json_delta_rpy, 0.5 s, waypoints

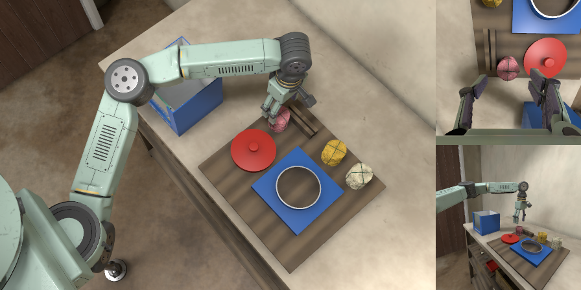R 818 0 928, -1 0 -100, -100 -4 1, 80. Base. Camera 377 -316 1972, 21 30 -93, 77 -63 -3

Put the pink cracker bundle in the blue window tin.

{"arm": {"position": {"x": 1.1, "y": 0.0, "z": -56.5}, "rotation": {"roll": -0.1, "pitch": -0.6, "yaw": 0.1}, "grip": 0.52}, "base": {"forward": -0.1, "left": -0.1, "turn_left": 0.0}}
